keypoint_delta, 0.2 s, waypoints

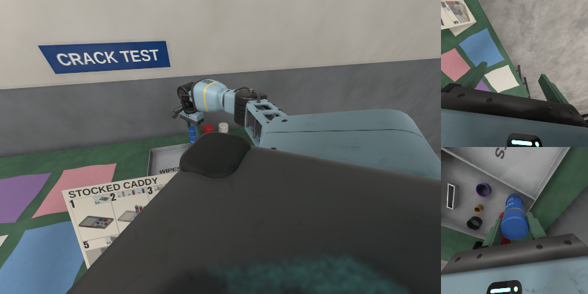R -135 494 673, 0 100 0, -80 0 60, 49. L -574 181 -98, 0 100 0, -46 0 -89, 110. Base. Head -63 41. Camera 645, 0 66 75, 100 0 0

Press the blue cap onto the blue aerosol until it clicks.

R500493499492500507508500495 L500500499 E501500
